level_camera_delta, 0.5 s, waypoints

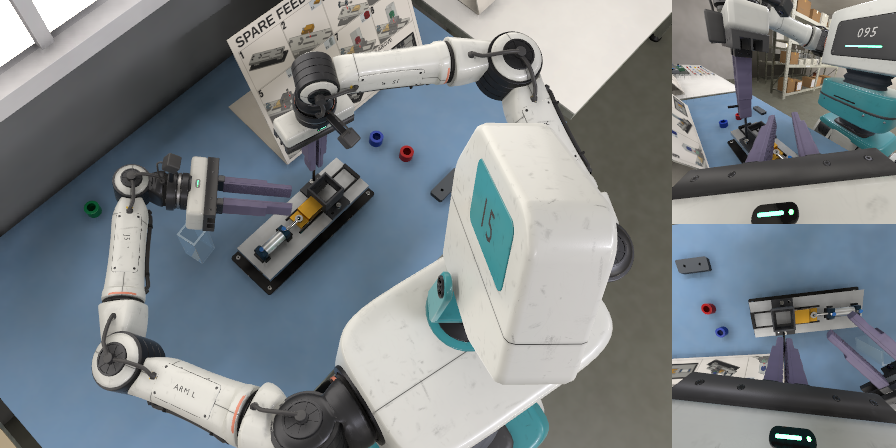R 3 1045 557, 0 100 0, -85 0 -53, 4. L -47 1031 471, 98 17 1, 5 -25 -97, 30. Base. Camera 1197, 4 92 38, 100 -4 0

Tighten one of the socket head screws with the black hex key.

R497501499500500500496 L500500501 B500500500
